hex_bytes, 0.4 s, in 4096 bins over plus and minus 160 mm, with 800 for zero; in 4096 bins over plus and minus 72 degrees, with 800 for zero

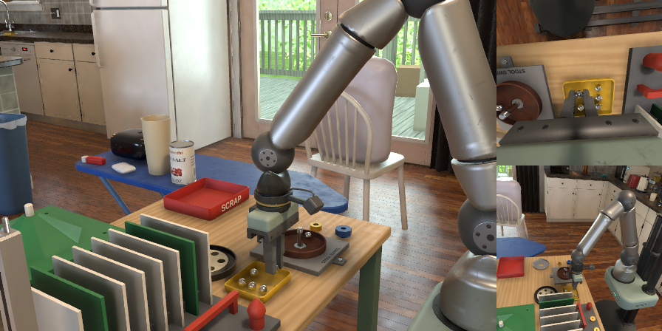R 38 489 871, 0 100 0, -56 0 -83, 15. Base. Camera 533, -1 32 95, 100 2 0

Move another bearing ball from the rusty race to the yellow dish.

7FD8038FD800800800E4D800800800
